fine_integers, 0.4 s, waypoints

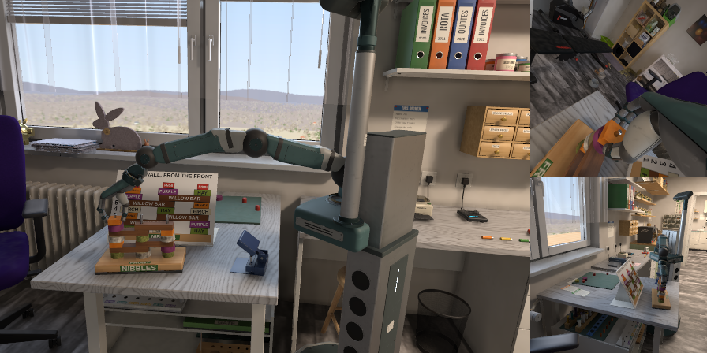R 557 617 924, 0 0 -100, 64 77 -1, 34, tips 14 21 124, 23 69 126, 6 70 126. Base. Camera -547 1021 1341, 69 -69 -23, -70 -71 4
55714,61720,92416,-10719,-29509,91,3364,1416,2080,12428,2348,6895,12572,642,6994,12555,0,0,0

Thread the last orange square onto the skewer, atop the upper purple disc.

55639,61765,93373,-10718,-29510,95,6228,1492,323,12326,2338,8952,12465,663,8973,12471,2,0,-1
